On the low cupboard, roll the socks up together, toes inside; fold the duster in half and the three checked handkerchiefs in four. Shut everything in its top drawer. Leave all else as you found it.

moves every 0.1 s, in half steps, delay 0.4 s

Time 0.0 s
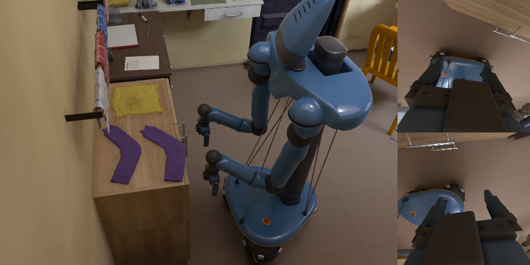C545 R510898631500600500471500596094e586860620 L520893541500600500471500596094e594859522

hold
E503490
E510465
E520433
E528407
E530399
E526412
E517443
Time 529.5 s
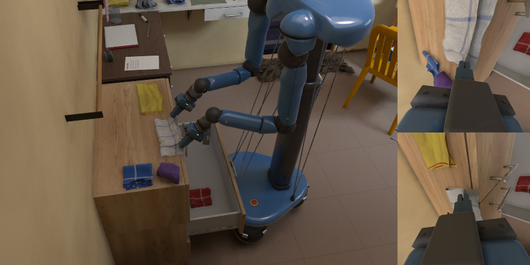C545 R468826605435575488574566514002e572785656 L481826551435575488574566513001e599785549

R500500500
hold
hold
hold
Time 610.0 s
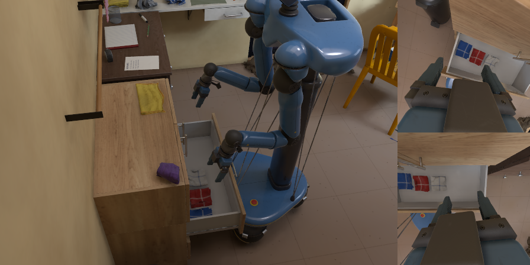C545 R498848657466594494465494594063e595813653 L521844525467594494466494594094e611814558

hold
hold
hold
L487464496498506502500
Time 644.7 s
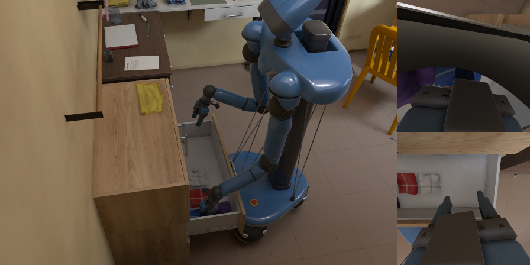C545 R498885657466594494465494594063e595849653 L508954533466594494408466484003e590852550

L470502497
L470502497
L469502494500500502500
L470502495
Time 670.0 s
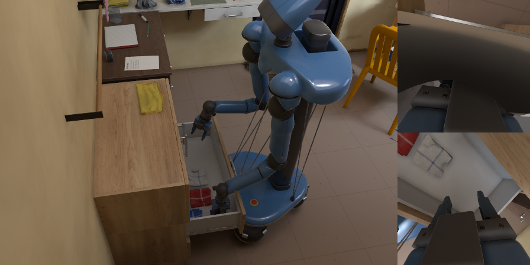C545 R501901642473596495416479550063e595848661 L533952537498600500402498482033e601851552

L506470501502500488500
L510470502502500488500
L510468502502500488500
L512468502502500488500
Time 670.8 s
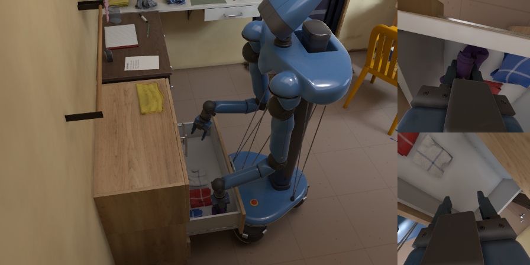C545 R501901642473596495416479550063e595848661 L535941538511599502402511482033e601851552

L508476501502500490500
L504486501
hold
hold
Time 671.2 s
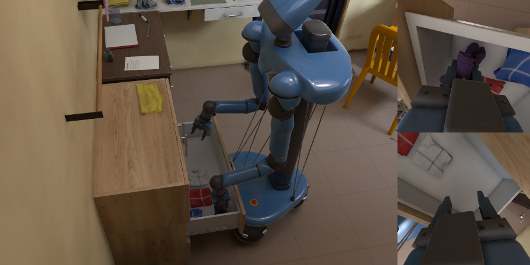C545 R501901642473596495416479550063e595848661 L538934538520598503404520483033e600851552

hold
hold
hold
hold
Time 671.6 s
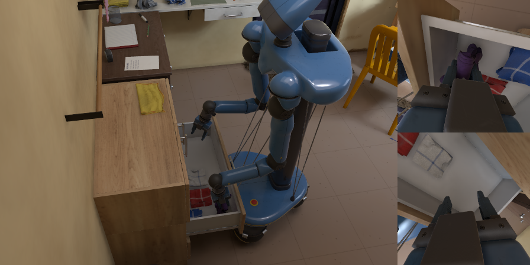C545 R501901642473596495416479550063e595848661 L539931538524597504405525483033e600851552

hold
hold
hold
hold
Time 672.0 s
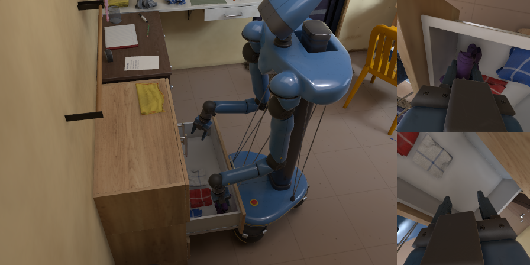C545 R501901642473596495416479550063e595848661 L539931538524597504405525483033e600851552

hold
hold
hold
hold
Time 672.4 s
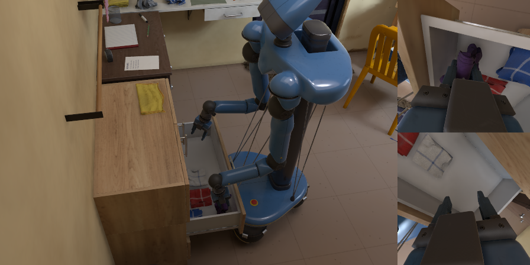C545 R501901642473596495416479550063e595848661 L539931538524597504405525483033e600851552

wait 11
L492502499501500496500
L486506497501498492500
L482510497501498492500
L485510495501500492500
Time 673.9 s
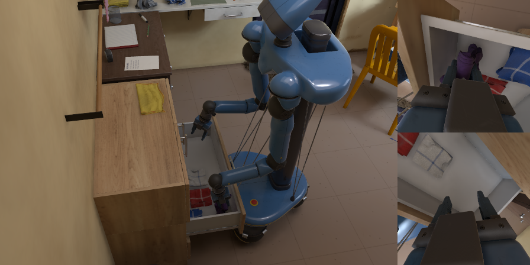C545 R501901642473596495416479550063e595848661 L539931538524597504405525483033e600851552

L487510496501500492500
L484510497501500492500
L484510497501500494500
L486512497501500496500
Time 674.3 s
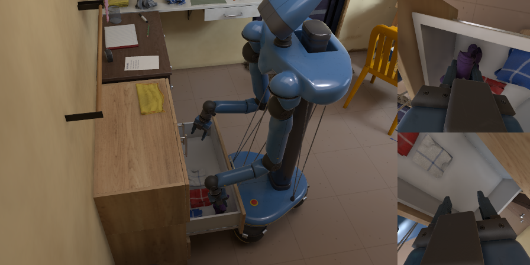C545 R501901642473596495416479550063e595848661 L536932538529595505406530482033e594852550

L488514498501500496500
L486516497501500496500
L488516498
L488516498
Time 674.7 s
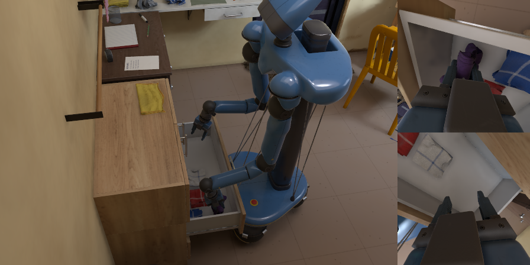C545 R501901642473596495416479550063e595848661 L533935537534594506408535483033e587852549

L490516498
L488518498500500502500
L490520498499500504500
L492518499499500504500
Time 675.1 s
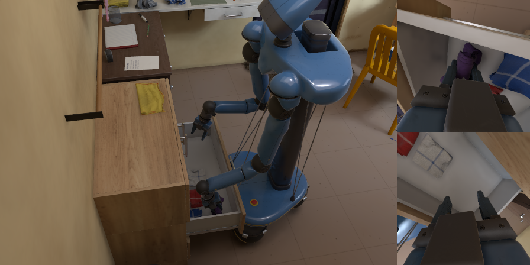C545 R501901642473596495416479550063e595848661 L530938536536593507409537483033e581851548

L494510499
hold
hold
hold
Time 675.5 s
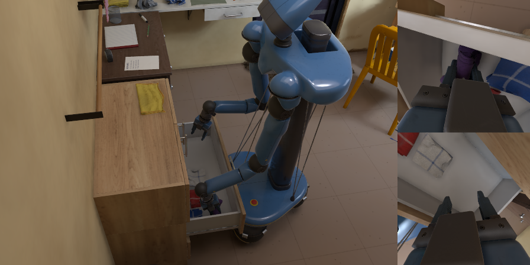C545 R501901642473596495416479550063e595848661 L528942536535593506408536483033e577851547

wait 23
L496504499498500512500
L492510499496500522500
L490512500498500524500
L490512500498502524500
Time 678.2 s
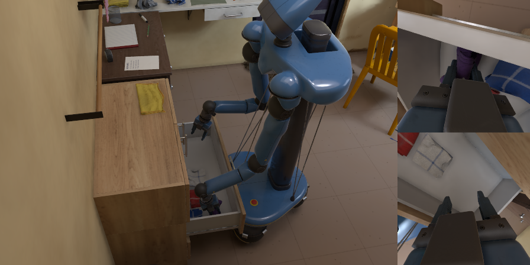C545 R501901642473596495416479550063e595848661 L527944536534594506408535483033e576850547

L492512499496502524500
L494510499496500524500
L494510499496500524500
L494510499496500524500
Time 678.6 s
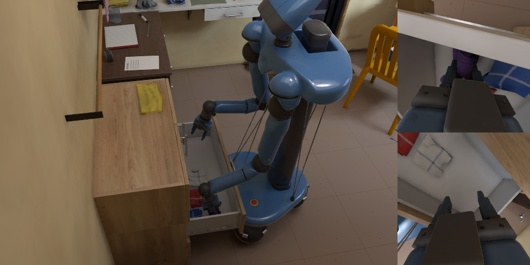C545 R501901642473596495416479550063e595848661 L526945536522597505404523482033e582851548

L494508499495500526500
L496508499496500524500
L496504499497500514500
hold
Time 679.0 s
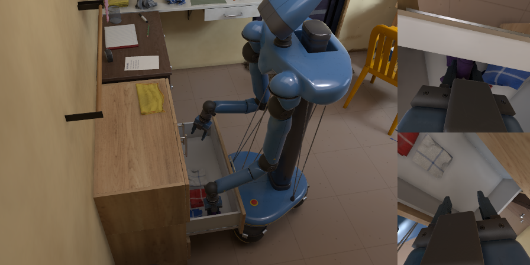C545 R501901642473596495416479550063e595848661 L525948536507600502402507482033e590852550

L500500500
hold
hold
hold
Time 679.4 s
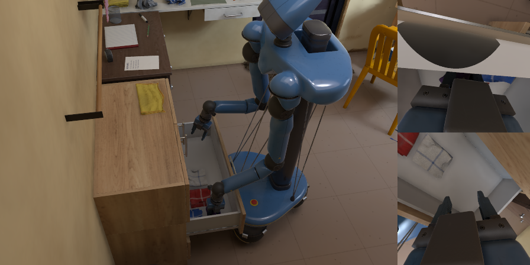C545 R501901642473596495416479550063e595848661 L523950535489599499402489483033e597851551

hold
L500502500
hold
hold
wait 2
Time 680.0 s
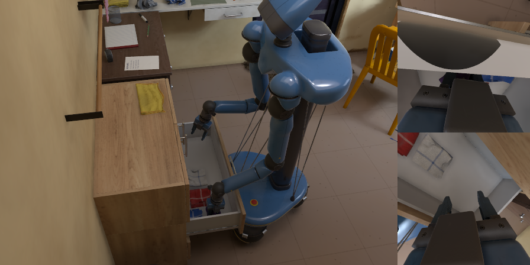C545 R501901642473596495416479550063e595848661 L523950535489599498402489483033e597851551

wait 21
L500504500500498498500
L500508500499498496511
L500508500499500496500
L500504500501500494523
hold
L502500500501500496528
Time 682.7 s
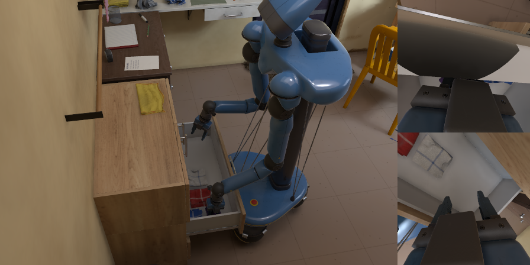C545 R501901642473596495416479550063e595848661 L523951535490600498402490482033e597851551

L504500501501500496500
L502498500501500496513
L502496500
L500494500500500498508
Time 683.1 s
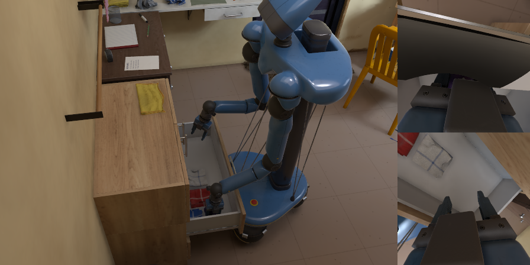C545 R501901642473596495416479550063e595848661 L523951535493600499402493482054e594852550

L502492500
L500490500
L500486500
L500480500
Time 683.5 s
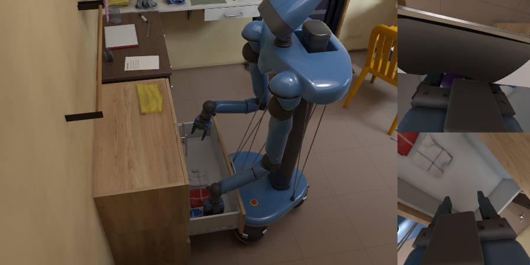C545 R501901642473596495416479550063e595848661 L524951535496600499402496482087e593852550

L500474500
L500466500
L502454500500500502500
L500442500499500504500
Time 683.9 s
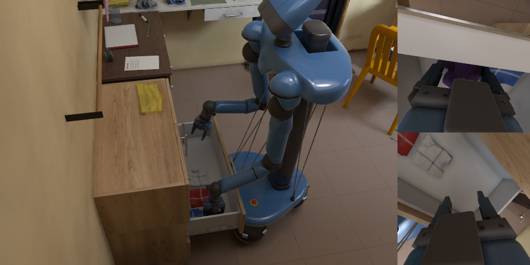C545 R501901642473596495416479550063e595848661 L524949535497600499402497482088e594852551

L500432500499500506500
L500430500499500508500
L502456500
hold
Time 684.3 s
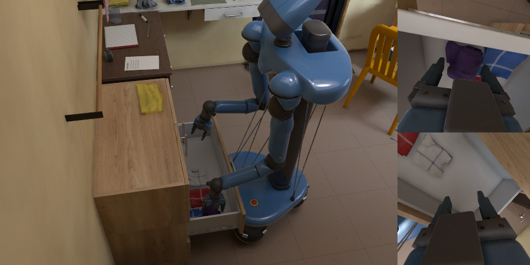C545 R501901642473596495416479550063e595848661 L524941535496600499402496482088e598851551

hold
hold
hold
hold
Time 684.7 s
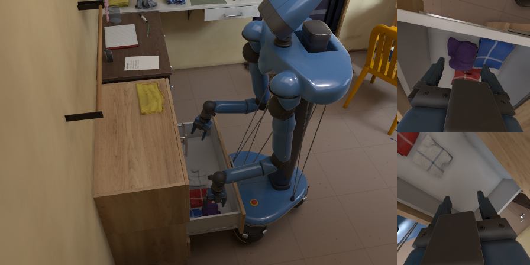C545 R501901642473596495416479550063e595848661 L524928535491600498402491482088e605850553

R498492498496516499500 L497472508497516504476
R496486497492530499500 L496444513495530505500
R496482497490534498500 L495436515495536507500
R498482498490534498500 L493440515495536507500
R496482497490534498500 L493444517495536505500
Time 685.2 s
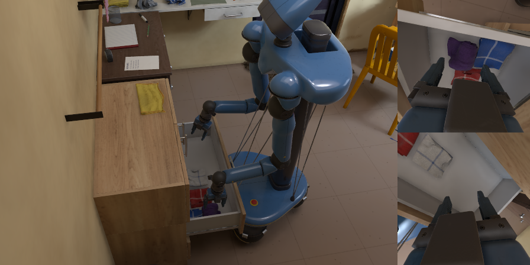C545 R501901642473596495416479550063e595848661 L524928535492600498402491482088e605850553

R496484497490534498500 L493450517495536505500
R496484497490532498500 L493454517493536505500
R497484495490532498500 L492458519491536504500
R497482495490532500500 L490462521491534504500
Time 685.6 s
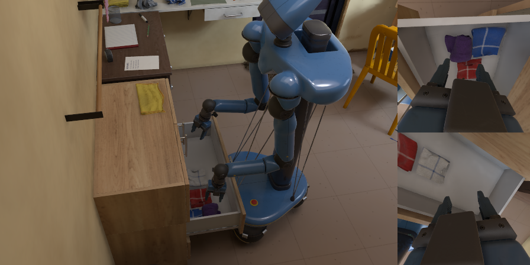C545 R501898641473596495431484570063e594849661 L523915539486599497401486507064e610850553

R497482495492530501500 L488464520491534502500
R497484495492530499500 L488466522491536502500
R495484495490530498500 L486468522491536504500
R495484495490530500500 L486468522491534504500
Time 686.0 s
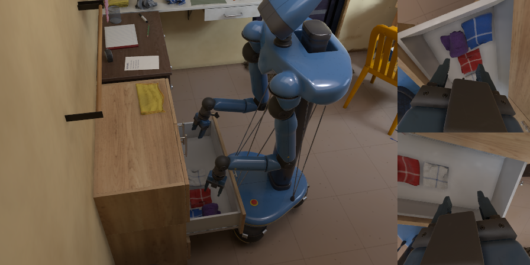C545 R500894640473596495451491587063e593849661 L521905543481598496408484535064e612849551

R497484495490530500500 L486470522491536502500
R497484495492530499500 L486472520491536502500
R494484497492530499500 L486474520491534504500
R494486497490530498500 L488476520491534502500
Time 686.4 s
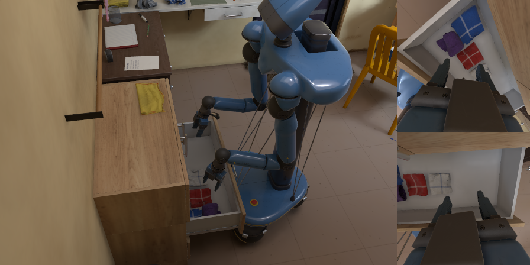C545 R499891639472596495470496595063e592849661 L519898547478597495419485557064e611849549

R496486497490530500500 L491478519490536500500
R496486497490530500500 L489478518490536500500
R497488495490530498500 L489478518490534500500
R495488495490530498500 L491480517490534500500
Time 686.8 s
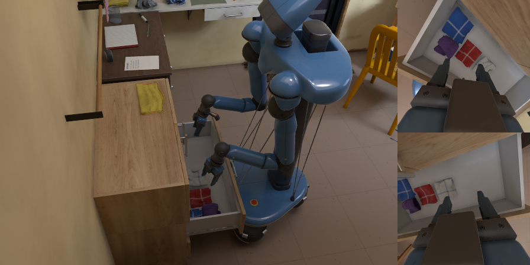C545 R498887638471596495493503600063e590850661 L516891551474596495438487578064e609850548

R494488497490530500500 L491482517490536500500
R496488497490530500500 L489482516490536500500
R496488497490530498500 L489482516488534500500
R496490497490530498500 L489484514488534500500
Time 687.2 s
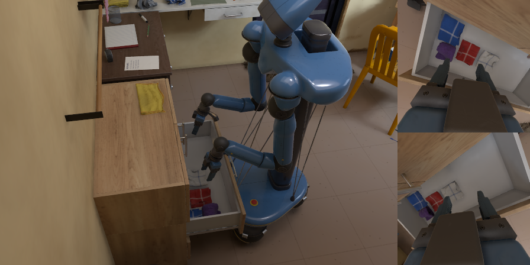C545 R497884638471595494519512597063e589850660 L513886556471596495465495593064e606850547

R496492497492528499500 L490486512490532498500
R498494500496518499500 L494492509494520499500
L499498504
hold
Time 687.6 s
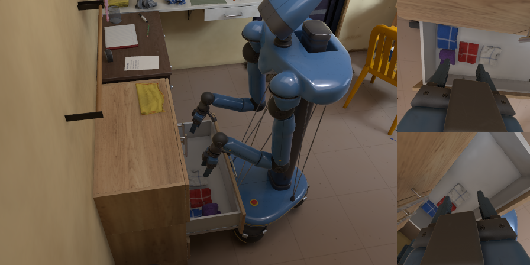C545 R496882637470595494539518590063e587850660 L511882559470595495488502599064e603851547

hold
R500496498 L500498500
R500488500e502488500 L500488500e502488500
R500476500e502474500 L500474500e502474500
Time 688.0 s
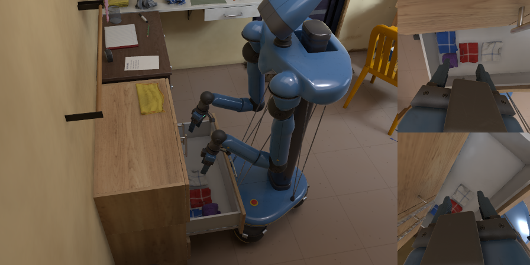C545 R496880637470595495554522582063e586850660 L509880562470595494507508599064e600851547

R500464500e502462500 L500464500e502462500
R500456500e500458500 L500456500e500458500
R500446500e496458499 L500446500e498458502
R500450500e498460500 L500452500e500460500
R500454500e500460500 L500456500e500460500
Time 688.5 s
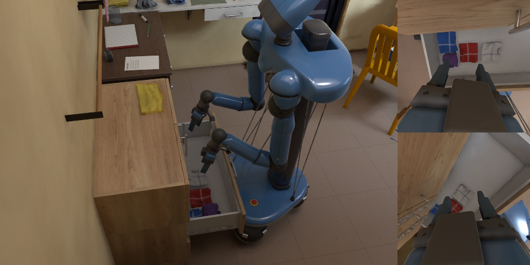C545 R496877637470595495553522582063e586848660 L509877562470595494507508599064e600848547

R500462500e502460500 L500460500e502460500
R498462500e502460500 L500460500e502460500
R500460500e502458500 L500460500e502458500
R500456500e502458500 L500458500e502458500
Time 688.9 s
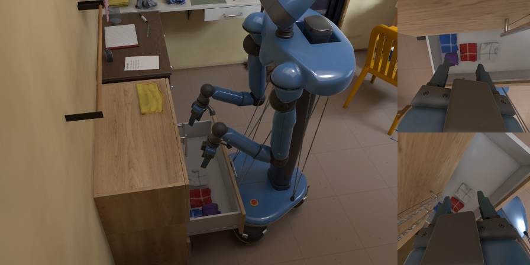C545 R496866637470595495553522582063e586838660 L509866562470595494507508599064e600839547

R500458500e502458500 L500458500e502458500
R500460500e502458500 L500458500e502458500
R500458500e502458500 L500456500e500458500
R500458500e502458500 L500458500e502458500
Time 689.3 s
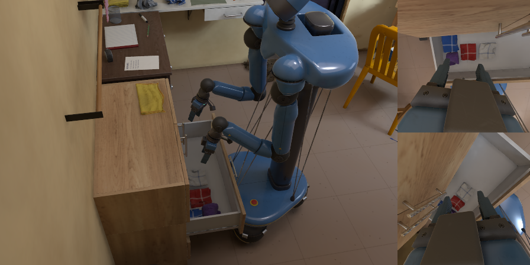C545 R496859637469595495553522582063e586829660 L509858562470595494507508599064e600830547

R500458500e502458500 L500460500e502458500
R500464500e504458501 L500464500e504458499
R500474500e506462501 L500474500e506462499
R500488500
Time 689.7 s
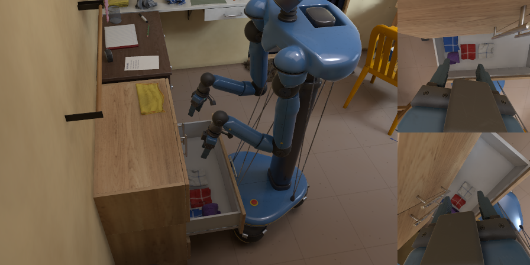C545 R496848637470595495553522582063e586820660 L509848562470595494507508599064e600820547

hold
L500498500
hold
hold
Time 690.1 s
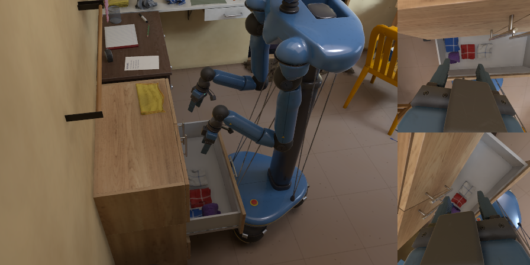C545 R496840637470595495553522582063e586811660 L509840562469595494507508599064e600811547

hold
B499497500
B495491500
B490483500
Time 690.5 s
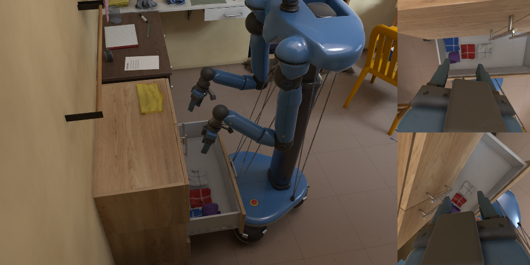C545 R495840637470595495553522582063e586810660 L509840562470595494507508599064e600811547

B486476500
B483470500
B480465500
B478461501
B477459501
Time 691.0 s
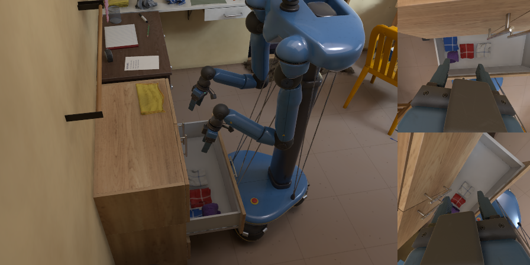C545 R497840640470595495553521582063e588810664 L510840565470595495507508599064e602811551

B477459500
B477460500
B478462501
B481466501
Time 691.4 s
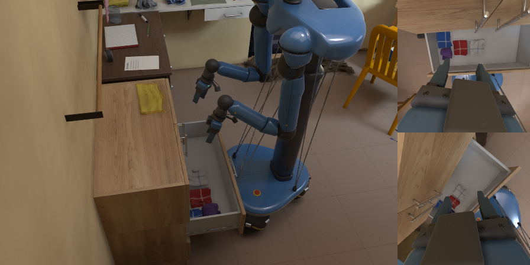C545 R503840657470595495553521582063e593810680 L517840582470595494507508599064e608811568

B484472500
B488479500
R499500496500500500500 B492486500
B496493500
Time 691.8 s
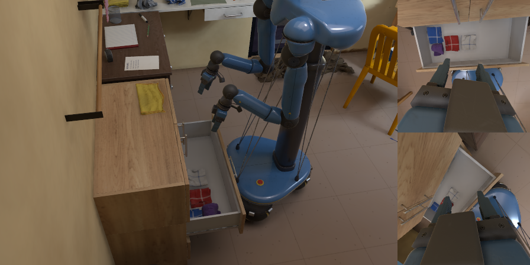C545 R509840676470595495553522582063e600810700 L524840602470595494506508599064e614811587

hold
hold
hold
hold
